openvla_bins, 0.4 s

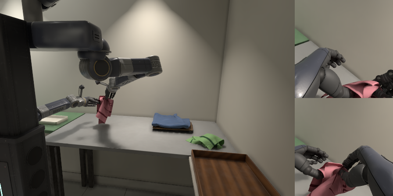R -306 0 1219, -37 77 52, -9 -59 81, 0, tips 14 45 121, 18 60 125, 5 59 126, -13 53 121, -28 55 110. L -369 30 1258, 80 22 55, 52 18 -83, 71, tips 15 -4 124, 21 -90 125, 4 -90 125, -13 -90 121, -28 -92 108. Base. Camera 1259, 2 -98 -21

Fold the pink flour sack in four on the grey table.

128 122 127 128 128 128 0 128 128 128 128 128 128 128 128 128 128 128 128 128 128 128 129 130 131 128 128 128 188 128 128 128 128 128 128 128 128 128 128 128 128 128 128 128 128 128 128
